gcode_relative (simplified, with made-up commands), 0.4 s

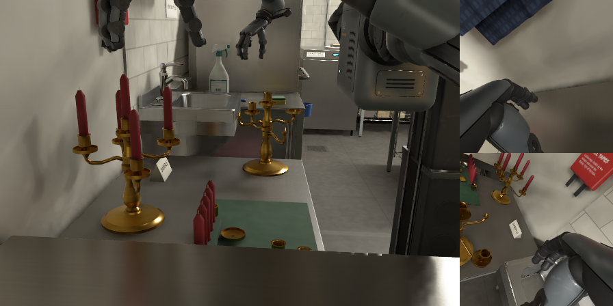R 370 -583 1164, 1 -1 -100, 77 64 0, 63, tips 17 7 124, 27 86 125, 6 87 125, -13 40 66. L 461 489 1261, 0 0 -100, -82 -58 0, 96, tips 17 13 122, 29 -106 123, 6 -107 125, -18 -107 121. Base. Camera 322 1035 1280, 8 -95 -30, -100 -8 1

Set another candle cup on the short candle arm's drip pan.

T1 G91 G1 X0.0 Y0.0 Z0.0 A0.0 B0.0 C0.0 S63.4
M100 (base) -54.9 -0.1 0.2
